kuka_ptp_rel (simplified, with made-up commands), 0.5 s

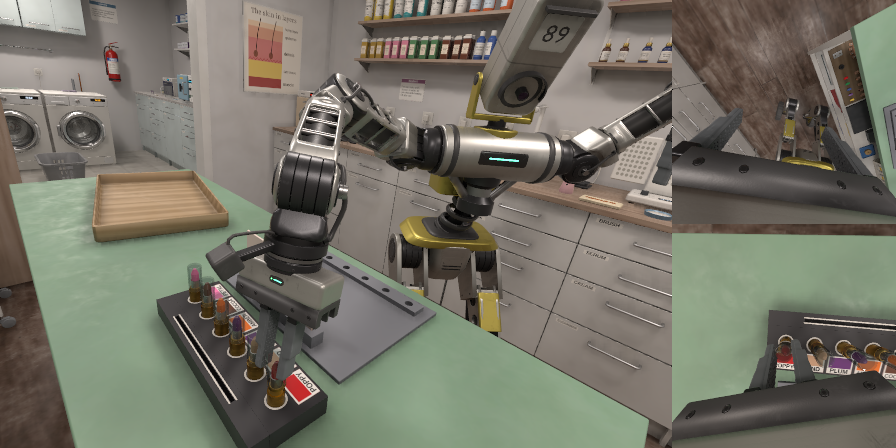R joints -63 138 31 53 -54 64 31, 573 -481 98, 17 -12 -98, -57 -82 0, 21. L joints -17 136 46 110 138 -92 46, 337 222 305, 0 0 -100, 0 -100 0, 110. Torso joints 325. Base. Camera 884 -457 398, -92 9 -37, 6 99 9

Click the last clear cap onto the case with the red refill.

R: PTP_REL {A1 1.11, A2 -0.60, A3 -0.76, A4 2.44, A5 -0.81, A6 -1.15, A7 1.34}
R: GRIP(0.1)
